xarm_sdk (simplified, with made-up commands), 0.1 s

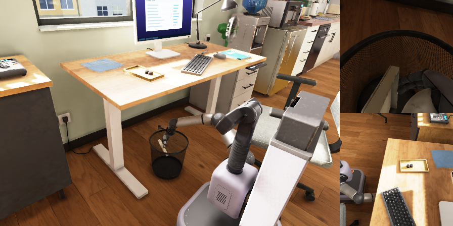R 610 -204 241, -7 50 -86, 61 -66 -44, 77, tips 7 -9 101, 18 82 105, 3 78 107, -11 102 97. Camera -132 706 1190, 53 -68 -50, -77 -64 6
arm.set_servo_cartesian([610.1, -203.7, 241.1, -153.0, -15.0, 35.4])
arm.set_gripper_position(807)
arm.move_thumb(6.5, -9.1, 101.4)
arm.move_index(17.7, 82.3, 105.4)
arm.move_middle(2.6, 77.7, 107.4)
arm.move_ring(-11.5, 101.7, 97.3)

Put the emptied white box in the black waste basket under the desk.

arm.set_servo_cartesian([612.6, -205.6, 175.4, -152.9, -15.0, 35.4])
arm.set_gripper_position(651)
arm.move_thumb(6.4, -0.2, 102.6)
arm.move_index(17.2, 74.2, 106.8)
arm.move_middle(2.9, 70.7, 107.2)
arm.move_ring(-11.6, 101.9, 97.2)
